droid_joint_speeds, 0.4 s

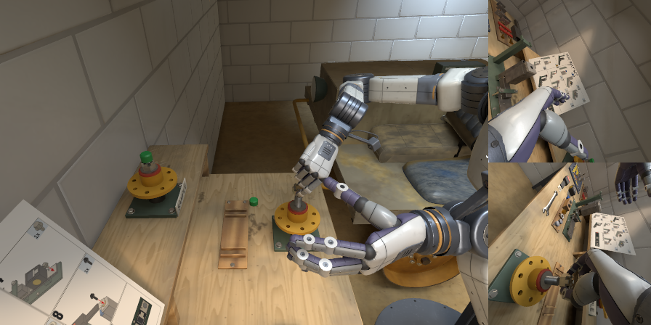R joints 71 47 -71 122 56 -61 -10, 534 -90 172, 50 -13 -85, 26 97 0, 13, tips 15 28 124, 15 67 125, 7 45 62, -10 42 56, -22 42 51. L joints 24 24 -15 137 -12 -71 134, 567 208 370, 86 -49 15, -51 -85 15, 96, tips 15 12 123, 21 -106 124, 4 -106 125, -13 -107 122, -28 -104 102. Torso joints 664. Base. Camera 647 511 658, 4 -83 -56, -100 -2 -4

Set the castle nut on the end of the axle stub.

[-0.11, 0.03, -0.03, 0.02, -0.15, 0.10, 0.02, 1.00, 0.000, 0.000, 0.000, 0.000, 0.000, 0.000, 0.000, 0.000, 0.000, 0.000, 0.000, 0.000, 0.000, 0.000, 0.000, 0.00, 0.00, 0.00, 0.00, 0.00, 0.00, 0.00, 0.00, 0.000, 0.000, 0.000, 0.000, 0.000, 0.000, 0.000, 0.000, 0.000, 0.000, 0.000, 0.000, 0.000, 0.000, 0.000, 0.000, 0.000, 0.000, 0.000]
